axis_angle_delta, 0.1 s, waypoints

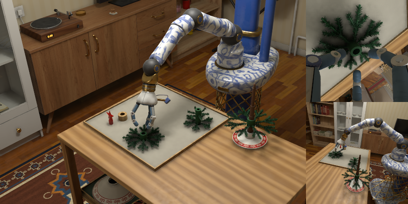R 731 -112 82, 42 6 -90, 90 10 43, 50, tips 0 -32 146, 28 16 146, -29 17 146. Base. Camera 1951 726 1123, -71 -46 -53, -51 86 -5

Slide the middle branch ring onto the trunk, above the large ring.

position: 0.4 0.1 -2.8; rotation: -0.01 -0.18 -0.98 0.1; gripper: 4.1; thumb: 0.0 0.2 0.0; index: -0.3 -0.1 -0.1; middle: 0.3 -0.1 0.0
base: 0.0 -0.1 0.0
